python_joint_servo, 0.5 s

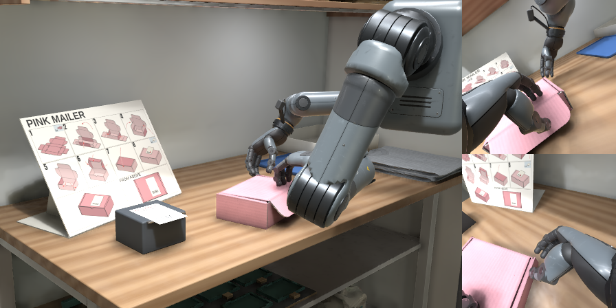R joints 13 56 -30 108 70 -54 47, 520 -187 878, -30 60 -74, 93 3 -36, 31, tips 17 23 123, 26 71 124, 6 70 124, -15 71 121. L joints 17 25 -83 113 -38 -71 90, 374 -103 877, 32 -23 -92, -92 17 -36, 52, tips 17 -13 123, 27 -81 124, 6 -82 126, -16 -81 121. Torso joints 716. Base. Camera -160 1202 1292, 48 -85 -23, -87 -49 1
right.servo_j([0.232, 0.979, -0.530, 1.892, 1.220, -0.947, 0.828])
right.gripper.move(0.031)
right.move_thumb(0.017, 0.023, 0.123)
right.move_index(0.026, 0.071, 0.124)
right.move_middle(0.006, 0.070, 0.124)
right.move_ring(-0.015, 0.071, 0.121)
left.servo_j([0.290, 0.440, -1.441, 1.965, -0.670, -1.231, 1.567])
left.gripper.move(0.052)
left.move_thumb(0.017, -0.013, 0.123)
left.move_index(0.027, -0.081, 0.124)
left.move_middle(0.006, -0.082, 0.126)
left.move_ring(-0.016, -0.081, 0.121)
torso.move(0.716)
base.move(0.000, 0.000, 0.000)

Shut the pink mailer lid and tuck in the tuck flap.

right.servo_j([0.300, 0.931, -0.575, 1.805, 1.305, -0.980, 0.651])
right.move_thumb(0.017, 0.024, 0.123)
right.move_index(0.025, 0.071, 0.124)
right.move_middle(0.006, 0.069, 0.124)
right.move_ring(-0.014, 0.071, 0.121)
left.servo_j([0.239, 0.384, -1.416, 1.983, -0.653, -1.317, 1.588])
left.gripper.move(0.076)
left.move_thumb(0.017, -0.001, 0.123)
left.move_index(0.028, -0.092, 0.125)
left.move_middle(0.006, -0.098, 0.124)
left.move_ring(-0.017, -0.092, 0.121)
